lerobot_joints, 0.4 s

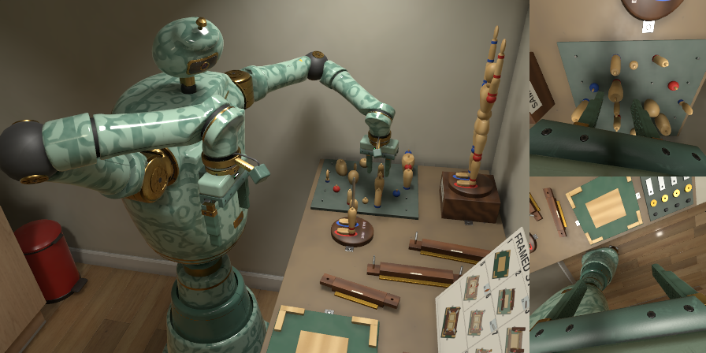R joints 6 127 26 131 164 -99 77, 299 -288 407, 0 0 -100, -1 -100 0, 110. L joints 97 64 -110 98 -125 88 94, 463 409 123, 1 12 -99, -99 11 0, 46. Torso joints 355. Base. Camera 665 -896 953, -36 76 -54, 92 38 -7
{"right_j1.pos": 6.2, "right_j2.pos": 127.2, "right_j3.pos": 25.6, "right_j4.pos": 130.7, "right_j5.pos": 164.0, "right_j6.pos": -99.0, "right_j7.pos": 77.1, "right_grip.pos": 100, "left_j1.pos": 96.5, "left_j2.pos": 64.3, "left_j3.pos": -109.7, "left_j4.pos": 97.8, "left_j5.pos": -124.9, "left_j6.pos": 88.4, "left_j7.pos": 93.6, "left_grip.pos": 42, "t1.pos": 355.1, "forward.pos": 0.0, "left.pos": 0.0, "turn_left.pos": 0.0}

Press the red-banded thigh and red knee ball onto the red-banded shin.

{"right_j1.pos": 6.1, "right_j2.pos": 127.2, "right_j3.pos": 25.6, "right_j4.pos": 130.7, "right_j5.pos": 164.0, "right_j6.pos": -99.0, "right_j7.pos": 77.1, "right_grip.pos": 100, "left_j1.pos": 96.4, "left_j2.pos": 63.8, "left_j3.pos": -111.0, "left_j4.pos": 96.7, "left_j5.pos": -128.1, "left_j6.pos": 88.4, "left_j7.pos": 92.7, "left_grip.pos": 42, "t1.pos": 355.1, "forward.pos": 0.1, "left.pos": 0.0, "turn_left.pos": 0.0}
